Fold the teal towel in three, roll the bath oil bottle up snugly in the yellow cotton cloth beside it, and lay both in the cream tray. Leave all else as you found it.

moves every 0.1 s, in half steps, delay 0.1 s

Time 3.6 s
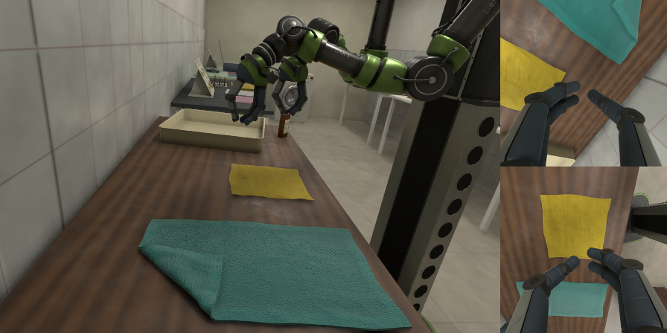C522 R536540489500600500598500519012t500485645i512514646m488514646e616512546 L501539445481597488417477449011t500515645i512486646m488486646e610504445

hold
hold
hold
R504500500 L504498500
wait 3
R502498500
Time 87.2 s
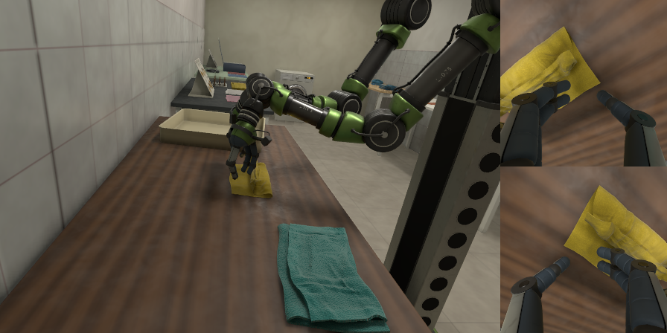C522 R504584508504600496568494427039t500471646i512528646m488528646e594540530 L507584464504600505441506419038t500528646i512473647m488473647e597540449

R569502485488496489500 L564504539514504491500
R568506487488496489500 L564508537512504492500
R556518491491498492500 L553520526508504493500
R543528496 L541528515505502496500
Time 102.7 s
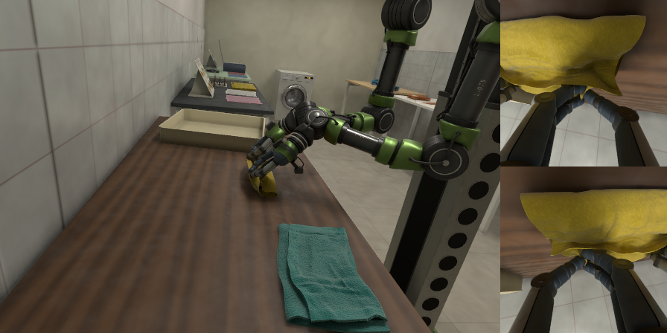C522 R515587506435572474527489404000t500493646i512506647m488506648e632551545 L517587469433572518484510402000t500508645i512495647m488495647e635551438

R528498501501500485500 L526500502501500485500
R522498501502500487500 L522500501500500487500
R515500501 L515498501501500491500
R509500501501500496500 L508498499
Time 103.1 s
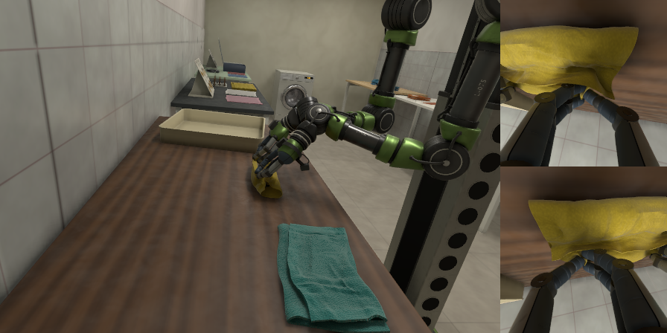C522 R520587506442577474526488404000t500493646i512506647m488506648e632551545 L521588469439577518485512402000t500508645i512495647m488495646e635551438

L504498499
hold
R502498499
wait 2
R500494500501500496500 L502494499499500496500
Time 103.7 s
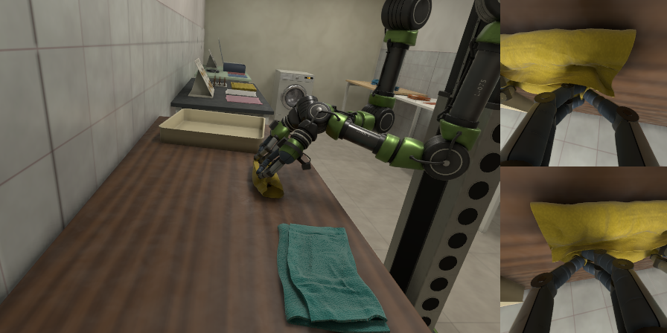C522 R520588506443578474526487404000t500493646i512506647m488506648e632551545 L522587469440578519486513402000t500508645i512495647m488495646e635551438

R500490500501500491500 L500490500499500490500
R498482501500500483500 L498482501500500483500
R498476501502500476500 L498476501502500476500
R498470501501500472500 L500470500503500472500
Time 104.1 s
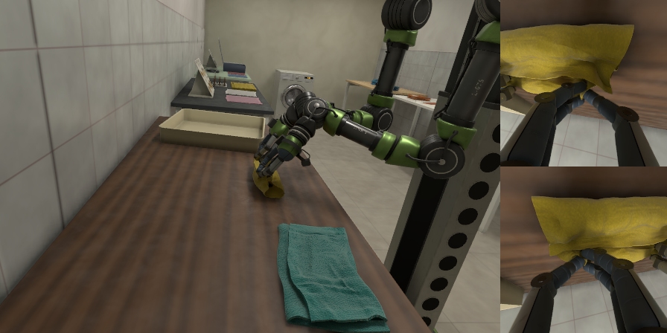C522 R520585506450583475525486404000t500493646i512506647m488506648e628551543 L522585469447583519487514402000t500508645i512495647m488495646e630550440

R502470499501500472500 L503470501503500472500
R506476500501500478500 L504474501501500478500
R506482500501500485500 L506482500499500485500
L506490500499500492500
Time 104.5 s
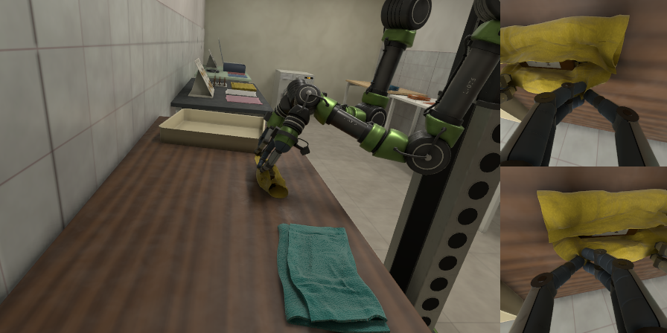C522 R520581506463589475523483404000t500493646i512506647m488506648e621550540 L522581469460590520489517402000t500508645i512495647m488495646e624549442

R503494501501500496500 L504494499
hold
hold
hold
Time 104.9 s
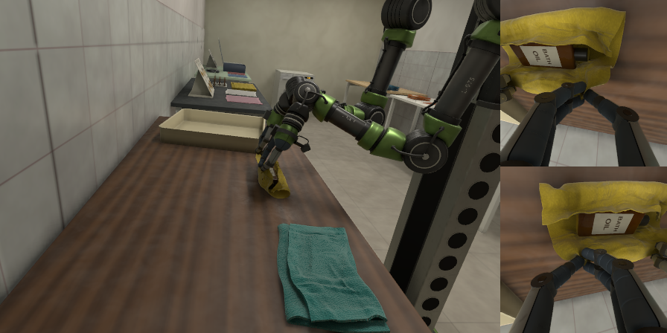C522 R520581506464590475523483404000t500493646i512506647m488506648e620549539 L522581469461590520489517402000t500508645i512495647m488495646e623549442

hold
R506502500 L506502500
R513504500 L511506501
R519512500499500498500 L517512500501502497500
R523516500500500494500 L523516500502502493500
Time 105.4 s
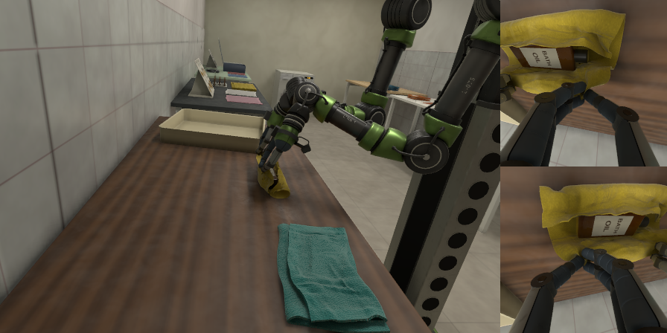C522 R522582506465590475522483404000t500493646i512506647m488506648e621550540 L524582469462590520489517402000t500508645i512495647m488495646e624549442

R523522500501500485500 L523520500501502485500
R519522500502500476500 L521524499502500476500
R513522500502500470500 L513522500502500470500
R506518500502500468500 L508520499502500468500
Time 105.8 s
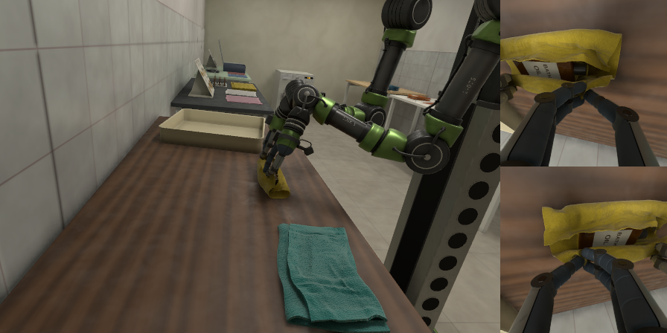C522 R526587506478595476520481404000t500493646i512506647m488506648e619549539 L527586469475594521491520402000t500508645i512496647m488495646e622549443

R504514501501500472500 L504512501501500472500
R504508501501500478500 L504508501501500478500
hold
hold
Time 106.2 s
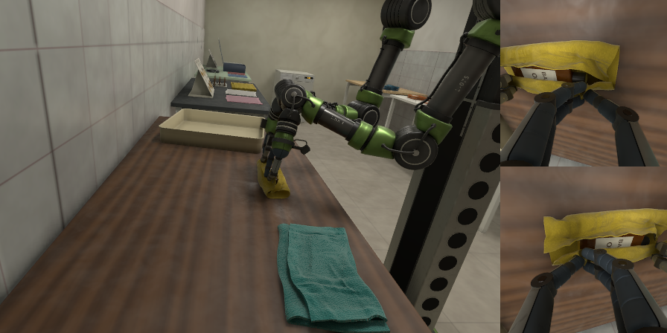C522 R526588506489597477517479404000t500493646i512506647m488506648e613548536 L528588469486597522494521402000t500508645i512496647m488495646e616548444

L504498499499500498500
L502498499
hold
hold
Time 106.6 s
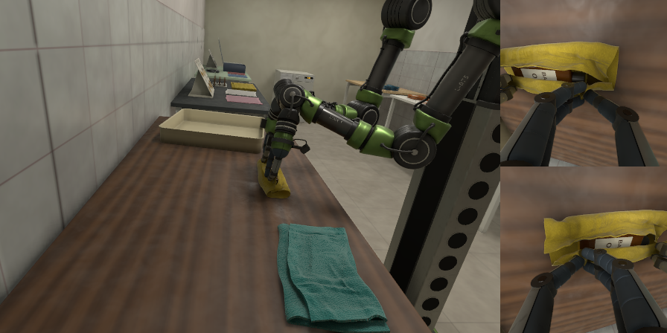C522 R526588506489597477517479404000t500493646i512506647m488506648e613548536 L528588469487597522494521402000t500508645i512496647m488495646e616547444

hold
R503500501501500497500 L504500501501500497500
R504500501501500496500 L506500500
R507502502501500491500 L509502501502500493500
R509502501501500489500 L511502501501500491500
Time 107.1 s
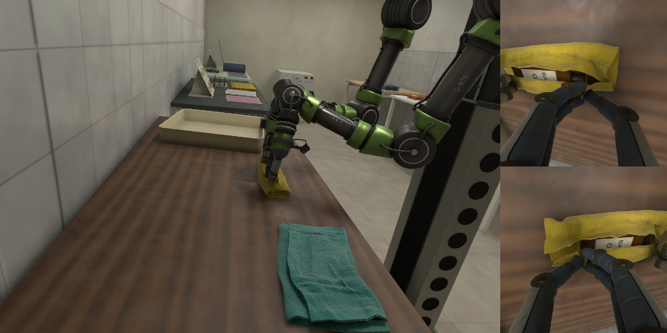C522 R526588506491597477517479404000t500493646i512506647m488506648e612548536 L528588469488597522494522403000t500508645i512496647m488495646e615547444

R509502501501500491500 L509502501501500491500
R509500501500500494500 L508500499500498494500
R506500500501500496500 L504500501
L504500501499500498500
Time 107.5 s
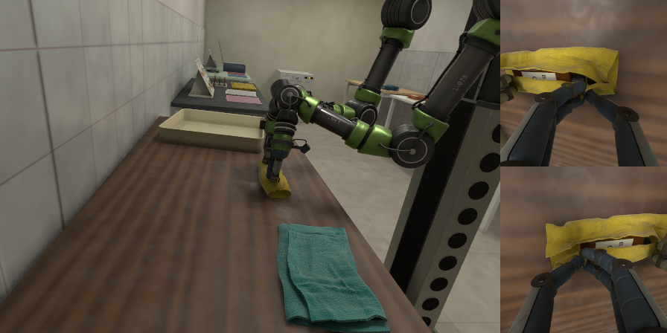C522 R528589507496597477516478404000t500493646i512506647m488506648e611547536 L530589469493597522496522403000t500508645i512496647m488495646e614547445

hold
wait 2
Rt500510495i500492496m500491496 L502498499t500491496i500507496m500507497
Rt500498498i500504498m500503498 Lt500503499i500495499m500495499
R503496501t500483500i500517499m500517499 L502496499t500516500i500482500m500482500
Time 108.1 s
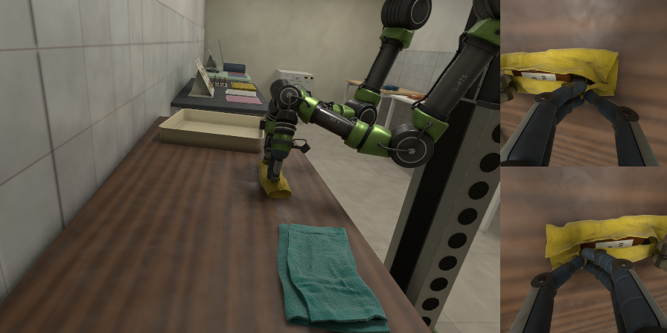C522 R528589507497597478516478404000t500493645i512506647m488506647e610547536 L530589469494597522496522403000t500508645i512495646m488494646e614547445

Rt500478500i500521500m500520499 Lt500520501i500479500m500479500
Rt500481501i500519501m500520500 Lt500518501i500481500m500481501
Ri500510500m500511500 Lt500509500m500490500
Rt500497500i500504500 Lt500503500i500495500m500496500
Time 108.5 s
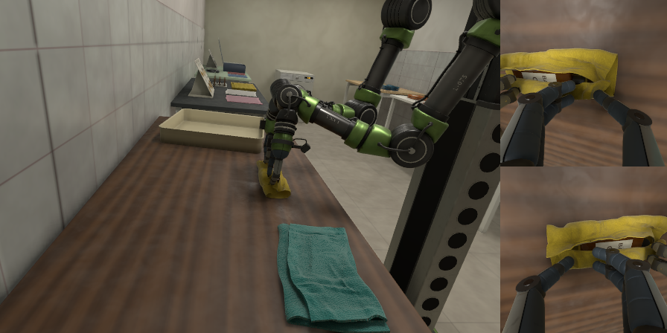C522 R528589507497597478516478404035t500473646i512526647m488525646e610547536 L530589469494597522496522403035t500527645i512475646m488475647e614547445

Rm500501500
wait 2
R502498499 L502498499
R500496500499500498500 L502496499499500498500
R500494500499500496500 L499494498500500494500
R498492501500500494500 L499492496501500491500
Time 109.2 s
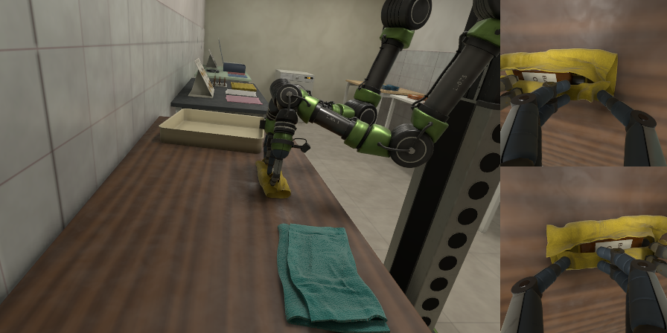C522 R528588507498597477515478404039t500472646i512527647m488528646e610547535 L530588469496597522496522403039t500529645i512472646m488473646e613547445

R496492499501500491500 L494492496501500491500
R491490499501500491500 L490490497499500492500
R487488500500500494500 L487488498500500494500
R483488500 L485488499
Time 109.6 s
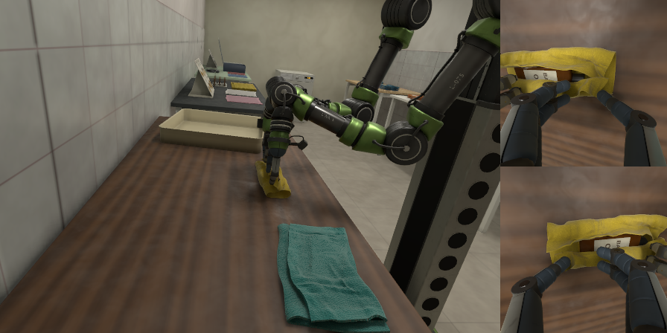C522 R526587507503597478514478404039t500472646i512527647m488528646e606546534 L528587469500597522497522403039t500529645i512472646m488473646e609545446

R485490501 L485490501
R489492499 L488492502
R496494499
L498496501
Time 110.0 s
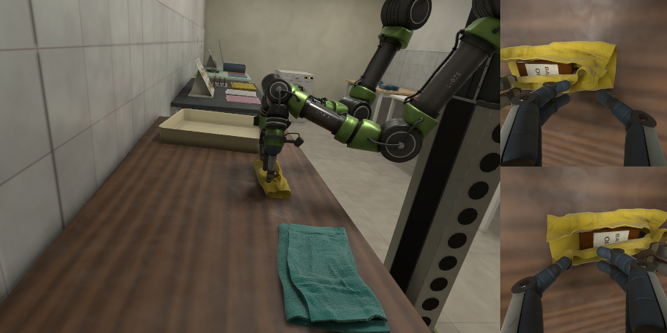C522 R524586507503597478514477404039t500472646i512527647m488528646e603545534 L526586469501597523497523403039t500529645i512472646m488473646e606544446

hold
hold
hold
hold
R500494500501496502500t500497500i500503500m500502500 L502494499499504503500t500503500i500497500m500497500
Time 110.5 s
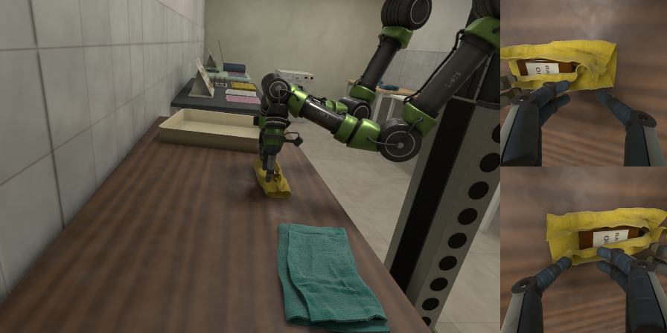C522 R524585506503597478514477404039t500472646i512527647m488528646e603545533 L526585469501597523497523403039t500529645i512472646m488473646e606544447

R501486502501492504500t500489500i500511500m500511500 L501486497499508503500t500511500i500489500m500489500
R503478501502482506500t500485500i500515500m500515500 L504478499498516505500t500515500i500485500m500485500
R505474502503476508500 L504474499496524508500
R506476500503468508500 L507476502497532510500
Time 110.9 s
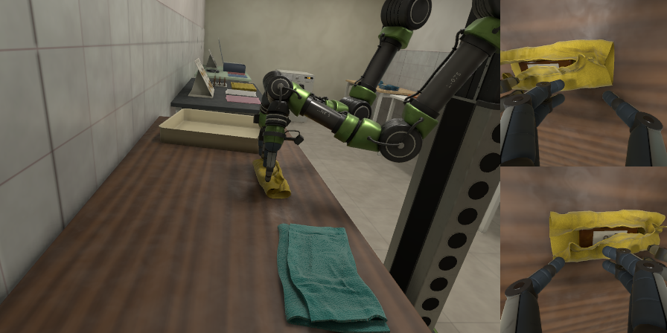C522 R524582507502598479526479406066t500458646i512541647m488541646e604545534 L526582468500598521486521403066t500542645i512459647m488459647e607545446

R508482499501462508500 L508482506499538509500
R509490495501458508500 L510490511498542507500
R508494493501458508500 L509494514498542507500
R510498492500458506500 L509498514498542507500
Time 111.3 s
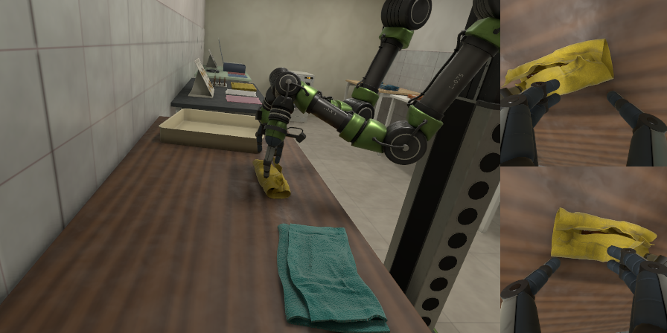C522 R525580506503598480549481415069t500456646i512542647m488542646e608546535 L527580470500598520462519410069t500544645i512457646m488458646e611546446

R510498492500458506500 L511498513500544506500
R510498492500456506500 L511498513500544506500
R510498492500456506500 L511496513500544506500
R510496492501456508500 L511498513498542507500
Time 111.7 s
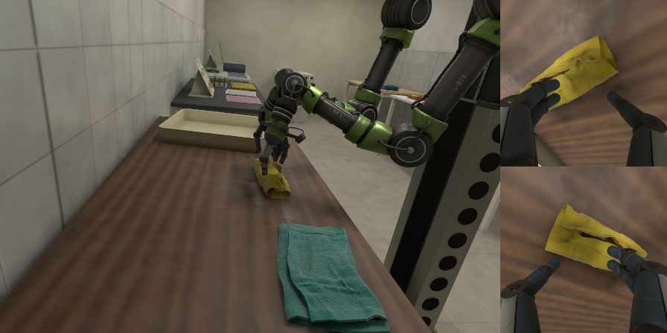C522 R527580505504598481570484431069t500456646i512542647m488542646e612548536 L529580473502598519438517423069t500544645i512457646m488458646e615547445

R510498492500458506500 L510496516498542507500
R510498492500458506500 L509498514500542506500
R510498492500458506500 L510498516500544506500
R510498492498458507500 L511498513500544506500
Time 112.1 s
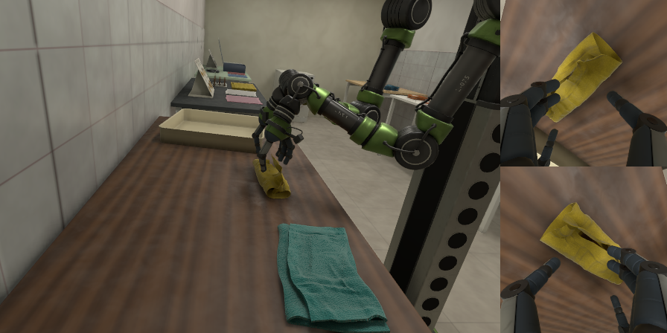C522 R528580503505598483586487451069t500456646i512542647m488542646e615548537 L530580475504598518420513442069t500544645i512457646m488458646e618548444

R510498492498456507500 L512498515500544506500
R510498492500456506500 L511498513500542506500
R509498495500456506500 L509498514500542506500
R509504495499458504500 L508504510499542504500
